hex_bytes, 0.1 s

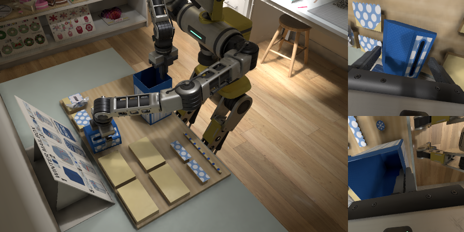R -29 823 1083, 0 100 0, 79 0 61, 2. L -264 937 874, -19 92 35, 44 40 -80, 110. Base. Camera 1018, 1 70 72, 100 -2 0

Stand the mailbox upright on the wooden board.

800800800800800800BAD80080082D800800800000800800800
